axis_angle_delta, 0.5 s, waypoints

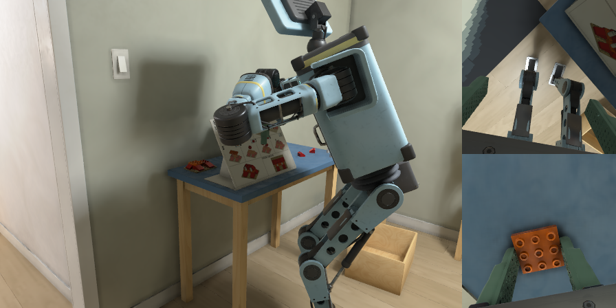R 470 -335 13, 1 0 -100, 59 -80 1, 47. L 279 107 228, 0 0 -100, 0 -100 0, 110. Base. Camera 193 1333 492, 16 -95 -26, -99 -17 1

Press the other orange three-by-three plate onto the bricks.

right position: 6.0 6.1 5.0; rotation: 0.05 0.03 1.00 9.5; gripper: 3.7
left position: -0.1 0.0 0.1; rotation: 0.12 -0.95 0.29 0.1
base: 0.0 -0.1 0.0
